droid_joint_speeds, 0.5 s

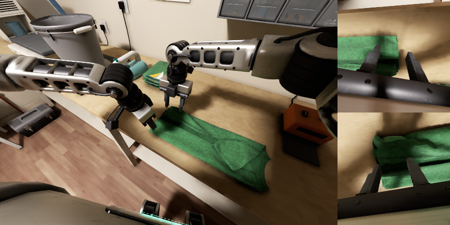R joints 96 -3 -106 65 -72 79 79, 460 67 70, -9 2 -100, -24 -97 0, 52. L joints 89 55 -98 132 -107 73 43, 362 147 69, 21 -15 -97, 60 80 0, 52. Torso joints 438. Base. Head 12 49. Camera 116 16 428, 64 14 -75, 21 -98 0

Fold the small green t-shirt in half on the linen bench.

[-0.08, -0.11, -0.01, -0.24, 0.02, 0.01, -0.03, 0.53, -0.12, -0.16, -0.01, 0.04, -0.33, 0.06, 0.65, 0.53, 0.000, 0.000, 0.000, 0.000, 0.00, 0.00]
